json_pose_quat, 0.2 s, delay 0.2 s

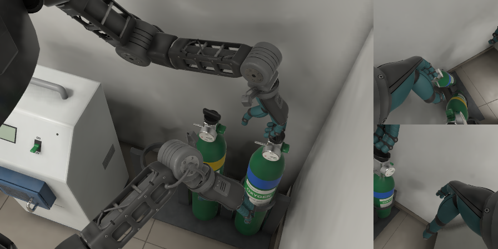R 530 17 761, 0 0 -100, 100 0 0, 96, tips 15 -12 123, 21 106 124, 4 106 125, -13 107 122. L 561 228 799, -38 0 -93, -93 1 38, 51, tips 15 -14 124, 21 -80 125, 4 -80 125, -12 -81 122. Base. Camera 555 -364 1682, -16 52 -84, 96 28 -1
{"right": {"position": [0.530, 0.017, 0.761], "rotation": [0.001, 0.707, 0.707, 0.000], "gripper": 0.096, "thumb": [0.015, -0.012, 0.123], "index": [0.021, 0.106, 0.124], "middle": [0.004, 0.106, 0.125], "ring": [-0.013, 0.107, 0.122]}, "left": {"position": [0.561, 0.228, 0.799], "rotation": [0.137, 0.692, -0.696, -0.133], "gripper": 0.051, "thumb": [0.015, -0.014, 0.124], "index": [0.021, -0.080, 0.125], "middle": [0.004, -0.080, 0.125], "ring": [-0.012, -0.081, 0.122]}, "base": [0.000, 0.000, 0.000]}

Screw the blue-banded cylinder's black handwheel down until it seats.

{"right": {"rotation": [0.000, 0.707, 0.707, 0.000]}, "left": {"position": [0.624, 0.260, 0.794], "rotation": [0.123, 0.635, -0.750, -0.141], "gripper": 0.052, "thumb": [0.015, -0.013, 0.124], "ring": [-0.013, -0.081, 0.122]}}
